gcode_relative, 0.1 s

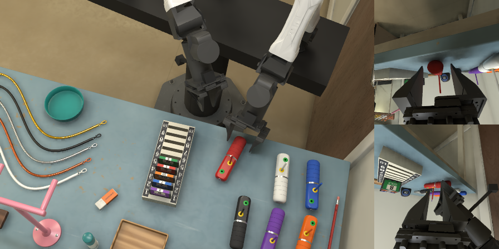R 403 149 82, 45 57 -69, -79 61 -1, 31. L 437 273 20, 74 -4 -68, 6 100 0, 66. Camera 963 320 1168, -40 -16 -90, -43 90 3

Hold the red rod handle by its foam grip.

T2 G91 G1 X0.0 Y0.0 Z0.0 A-0.1 B-0.1 C0.2 S41.4
